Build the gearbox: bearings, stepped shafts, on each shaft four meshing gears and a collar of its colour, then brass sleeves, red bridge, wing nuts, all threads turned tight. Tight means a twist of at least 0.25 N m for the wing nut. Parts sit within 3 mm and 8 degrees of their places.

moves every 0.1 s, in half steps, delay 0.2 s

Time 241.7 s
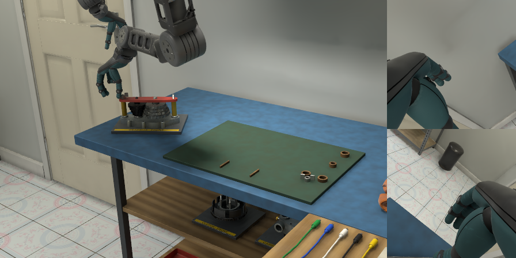C522 R422639678501600500415501553044t519513625i524572625m506573625r490541566e490579591 L420616765500600501430501429096t515512623i521394624m504394625r487393622e361488747

R538498520500506500500t495508499
R542500504502506499500t493504499
R541502487502506499500t493500500
R532504474500506500500t493496500
R519504465499508498500t494493501
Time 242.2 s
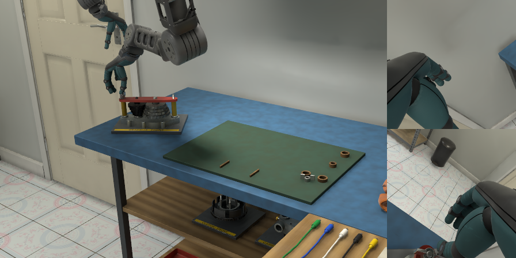C522 R428639683500600500418500557029t519528623i524572625m506573625r490541566e491579592 L420616765500600501430501429096t515512623i521394624m504394625r487393622e361488747

R504504463499508498500t496491501
R486504467499506498500t499489502
R480502476498504501500t503490502
R484502485t505492502
Rt508495501
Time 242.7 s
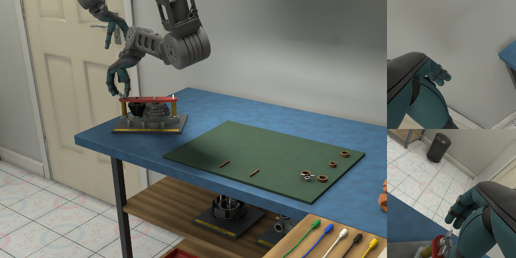C522 R430639676500600501422500563034t508523624i524572625m506573625r490541566e493580584 L420616765500600501430501429096t515512623i521394624m504394625r487393622e361488747

Rt509498501
Rt510500500
Rt510502500
Rt510503500
Rt510504500
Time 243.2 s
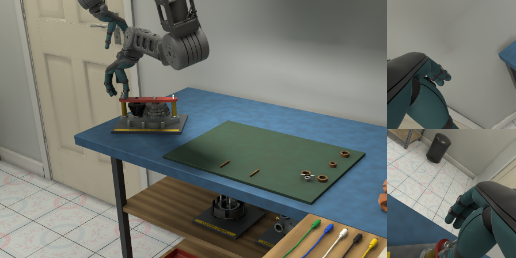C522 R429639675500600500422500563041t511516625i524572625m506573625r490541566e492580583 L420616765500600501430501429096t515512623i521394624m504394625r487393622e361488747

Rt509505500
Rt509505500
Rt509506500
hold
Rt508506499
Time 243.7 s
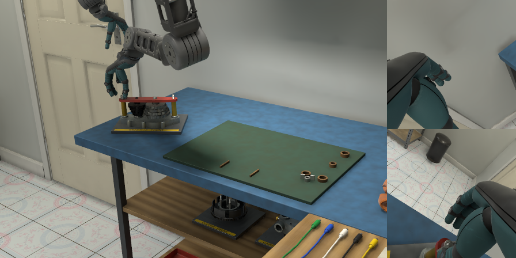C522 R429639675500600500422500563039t514518625i524572625m506573625r490541566e492580583 L420616765500600501430501429096t515512623i521394624m504394625r487393622e361488747

hold
R496502495500502500500t503503499i500491500m500491500
R499502494t500501500i500489500m500488500
R501502493500504500500t500502500i500497500m500497500
R506502495t501508499i500503499m500503499
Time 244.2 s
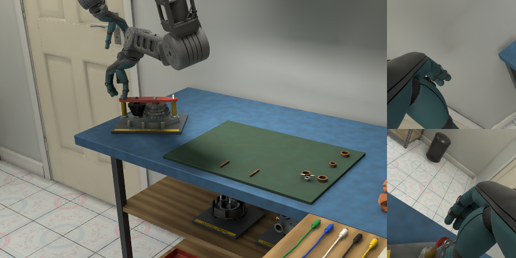C522 R430639675500600500423500563033t515520624i524568625m506568625r490541566e492580583 L420616765500600501430501429096t515512623i521394624m504394625r487393622e361488747

R509502496500504500500t502515497i499501499m500502498r500500497
R512502497t503520495i499496498m499496497
R507500497498508501500r500500497
R503500501500522500500t502515496i499494499m500494499r500500497
R496498502500536500500i500495499m500494499
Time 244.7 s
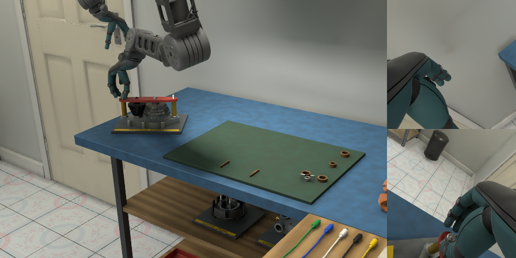C522 R432640673500600500424500565018t515531622i523564624m506564623r490541563e493580581 L420616765500600501430501429096t515512623i521394624m504394625r487393622e361488747

R495498503500544500500r500500497
R495500504500544500500t503512497i500497500m500493498r500501497
R497500504500544500500t504513497i500497500m500492498
R497500504502544499500t504514496r500501498
R497500504502544499500t504515496i500497500m499491498r500501498
